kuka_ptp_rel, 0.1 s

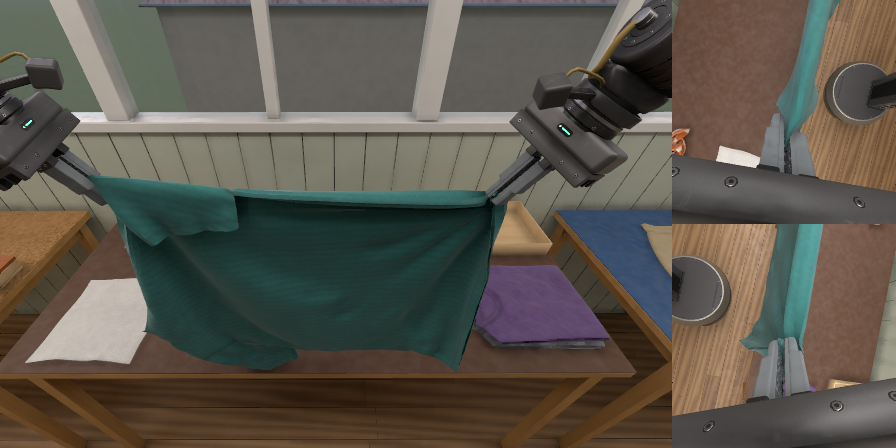R joints 143 45 -123 113 -51 36 -129, 491 -227 583, 15 42 -90, 86 40 33, 4. L joints 145 55 -123 109 -64 38 -119, 491 320 584, 17 -40 -90, -98 -2 -18, 3. Torso joints 922. Base. Head 0 40. Camera 136 0 827, 76 0 -64, 0 -100 0

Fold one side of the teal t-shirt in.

R: PTP_REL {A1 -0.11, A2 -0.69, A3 -0.24, A4 2.20, A5 -0.44, A6 -2.46, A7 -1.15}
R: GRIP(0.0)
L: PTP_REL {A1 -0.40, A2 1.27, A3 -0.07, A4 2.29, A5 0.59, A6 -1.89, A7 0.76}
L: GRIP(1.2)
